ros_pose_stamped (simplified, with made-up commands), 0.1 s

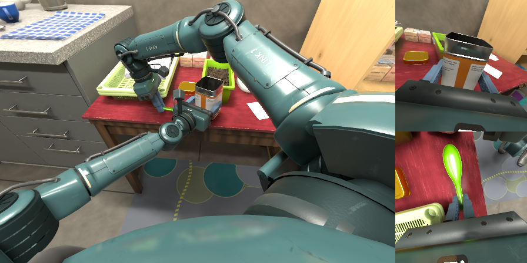R 566 -262 24, -22 -21 -95, -70 71 0, 11. L 439 -375 72, 33 -94 -7, -94 -33 0, 74. Camera 92 -51 418, 54 -44 -72, -63 -78 0
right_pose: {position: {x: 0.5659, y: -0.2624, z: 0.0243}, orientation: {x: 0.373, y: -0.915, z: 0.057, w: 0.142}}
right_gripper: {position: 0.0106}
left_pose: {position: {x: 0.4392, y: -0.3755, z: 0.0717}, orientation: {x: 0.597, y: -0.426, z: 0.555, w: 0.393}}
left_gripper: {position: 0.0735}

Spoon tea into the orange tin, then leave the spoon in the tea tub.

right_pose: {position: {x: 0.5712, y: -0.2584, z: 0.0515}, orientation: {x: 0.375, y: -0.914, z: 0.057, w: 0.142}}
right_gripper: {position: 0.0057}
left_pose: {position: {x: 0.4391, y: -0.3754, z: 0.0720}, orientation: {x: 0.597, y: -0.425, z: 0.556, w: 0.393}}
left_gripper: {position: 0.0676}
